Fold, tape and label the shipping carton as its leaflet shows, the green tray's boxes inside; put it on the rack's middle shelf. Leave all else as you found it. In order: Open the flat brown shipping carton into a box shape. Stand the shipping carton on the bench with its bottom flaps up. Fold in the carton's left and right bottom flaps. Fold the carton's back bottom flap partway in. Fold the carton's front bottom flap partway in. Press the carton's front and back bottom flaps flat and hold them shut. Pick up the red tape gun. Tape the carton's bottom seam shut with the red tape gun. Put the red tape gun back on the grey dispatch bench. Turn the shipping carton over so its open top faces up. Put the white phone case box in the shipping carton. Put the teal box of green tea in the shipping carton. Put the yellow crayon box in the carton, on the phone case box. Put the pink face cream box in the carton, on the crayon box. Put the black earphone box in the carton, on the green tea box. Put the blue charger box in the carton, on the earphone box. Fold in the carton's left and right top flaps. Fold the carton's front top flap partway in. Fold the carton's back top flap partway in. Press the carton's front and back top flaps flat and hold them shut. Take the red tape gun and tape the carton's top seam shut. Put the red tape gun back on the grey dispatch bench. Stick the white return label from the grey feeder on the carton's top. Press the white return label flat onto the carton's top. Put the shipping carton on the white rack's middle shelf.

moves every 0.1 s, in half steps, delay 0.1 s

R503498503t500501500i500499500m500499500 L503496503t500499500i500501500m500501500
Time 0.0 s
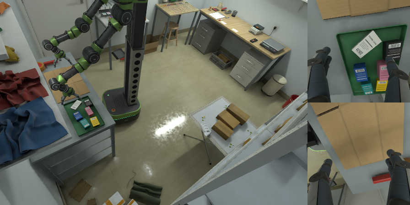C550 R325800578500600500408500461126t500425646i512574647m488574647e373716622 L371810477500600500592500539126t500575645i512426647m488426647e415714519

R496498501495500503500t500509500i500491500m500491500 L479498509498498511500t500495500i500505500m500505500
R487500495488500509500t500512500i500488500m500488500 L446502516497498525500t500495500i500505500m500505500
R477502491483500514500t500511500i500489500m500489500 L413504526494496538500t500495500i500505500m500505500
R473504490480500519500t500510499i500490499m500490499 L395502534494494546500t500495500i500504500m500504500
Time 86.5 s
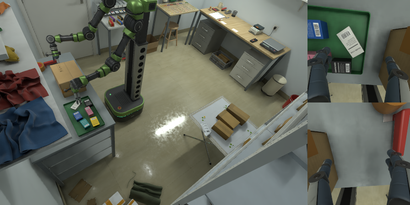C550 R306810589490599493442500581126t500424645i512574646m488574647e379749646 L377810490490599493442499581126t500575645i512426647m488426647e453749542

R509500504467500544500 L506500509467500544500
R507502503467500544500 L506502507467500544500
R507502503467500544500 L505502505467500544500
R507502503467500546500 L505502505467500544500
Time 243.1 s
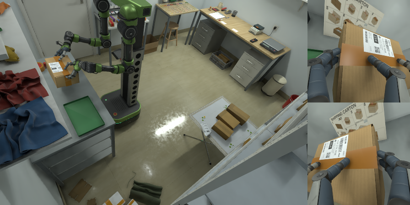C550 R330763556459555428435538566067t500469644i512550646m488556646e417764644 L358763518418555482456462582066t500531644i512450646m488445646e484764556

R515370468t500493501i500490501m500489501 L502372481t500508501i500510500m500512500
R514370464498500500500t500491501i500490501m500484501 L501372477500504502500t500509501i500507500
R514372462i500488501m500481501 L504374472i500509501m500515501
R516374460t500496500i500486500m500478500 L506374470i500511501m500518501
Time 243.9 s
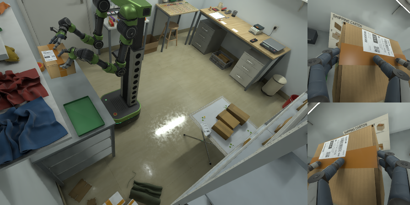C550 R332728546457556429436537567079t500456645i512550647m488554646e399762633 L359728509418555483458463583080t500544645i512449646m488444646e464763542

Ri500481499m500470498 L500490508i500520500m500531499
Ri500481499m500469497 L498494511502504502500i500521499m500533498
R511494493498498498500i500480499m500467497 Li500521499m500534498
Ri500480499m500466497 Li500522498m500535497
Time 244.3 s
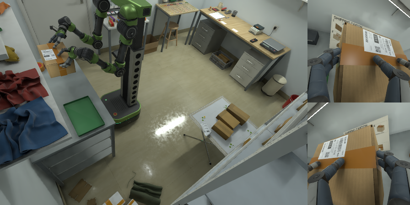C550 R332726546457556429436537568077t500456645i512547646m488552646e397762632 L360726508419555482457464583077t500544645i512452646m488447646e462762541

Ri500480499m500465496 Li500522498m500536496
Ri500479499m500464496 Li500522498m500537495
Ri500479498m500463495 Li500522498m500538495
Ri500478498m500461495 Li500522498m500539494
Rm500460494 Li500523498m500540494 B501501503
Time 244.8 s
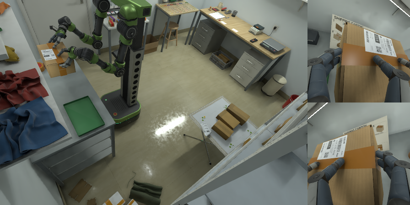C550 R332726547456556430436536568075t500456645i512546646m488550646e397762631 L360726507419556482457464583075t500544645i512454646m488449646e462762540

Ri500478498m500460494 Lm500541493 B502504509
Rm500459493 Li500523498m500542493 B503507517
Ri500478498m500458493 Li500523498m500542493 B504510525
Rm500457492 Lm500543492 B506512532
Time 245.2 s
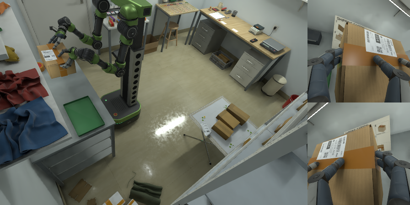C550 R333726543458556429435536567074t500456645i512545646m488549646e396762628 L363726504419556480455464582074t500544645i512456646m488451646e464762539

Ri500477498m500456492 Lm500544492 B507515538
Rm500455491 Lm500544491 B508518544
Li500522498m500544491 B509521550
Ri500477497m500455490 B510523557
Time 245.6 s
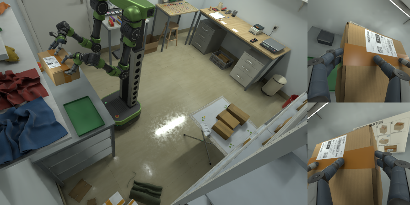C550 R342726523465556425428536560074t500456645i512544647m488549646e396762615 L376726487422556471446464577073t500545645i512457647m488452646e473762533

Rm500455490 Lm500545490 B510525562
B511527567
R522496489m500455490 B512529572
Ri500477497 Lt500498501 B513530576
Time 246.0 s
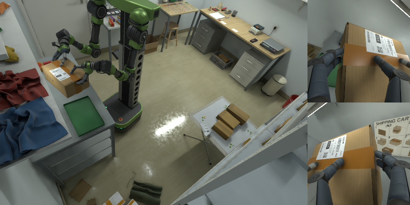C550 R362726493479556420419536546073t500456645i512544646m488548646e399762592 L401726463428556458434464566073t500545645i512457647m488452646e489762525

B513532579
B513534582
Li500522497 B513535585
Rt500501501 Lt500498500 B514535587
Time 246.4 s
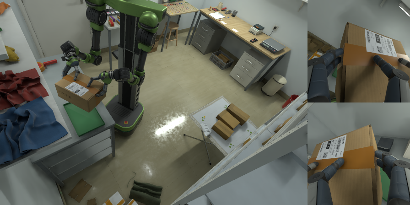C550 R394726459498556417411536527073t500455645i512544646m488548646e408762565 L440726439439556443421464550073t500545646i512457647m488452646e511762520

B514535588
B514536589
Ri500476497 L482496510 B514536589
Lt500498499 B514536589
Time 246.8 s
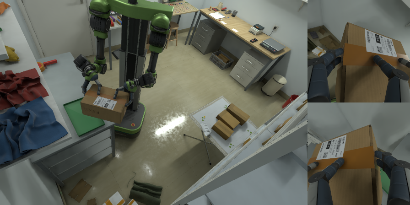C550 R439726432519556419407536503073t500455646i512544646m488548646e425762538 L488726424455556430411464528073t500545646i512457647m488452646e536762520

B514535587
Li500523497 B514535585
Rt500502499 B514534583
Lt500498500 B513533580
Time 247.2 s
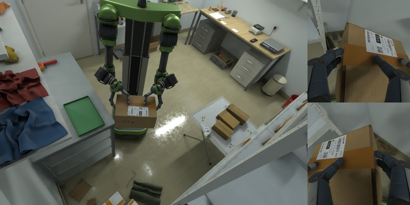C550 R489726416538556427409536480073t500455646i512543646m488548646e449762515 L538726421475556421407464505072t500544645i512457647m488452646e561762526

B512531577
B512529573
B511527568
B511525563
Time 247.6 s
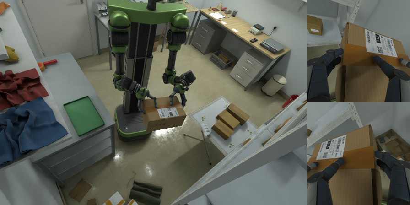C550 R535726414554556437416536460073t500456645i512543646m488548646e474762501 L582726429493556417408464484072t500544645i512457647m488452646e581762536

B510523558
B509521552
B508519546
Lt500498501 B507516540
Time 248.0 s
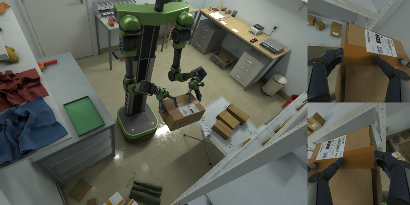C550 R570726419563556447424536446073t500456645i512543646m488548646e495762495 L614726442507556417412464468072t500544645i512457647m488452646e594762547

Ri500475497 B506513533
B504510526
B503507519
Rt500502501 B502504511
